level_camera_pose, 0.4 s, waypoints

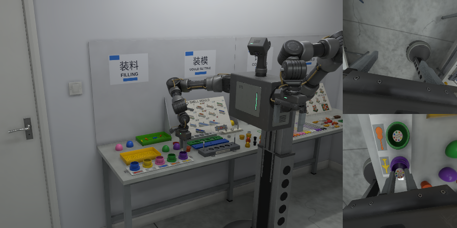R 73 782 1876, 0 100 0, -60 0 80, 25. L 448 373 1132, 0 100 0, -42 0 91, 110. Base. Camera 1660, 0 28 96, 100 0 0
R518696719500600500440500580025 L612593533500600500458500591110 B500500500

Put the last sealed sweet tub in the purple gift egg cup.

R518696719500600500440500580023
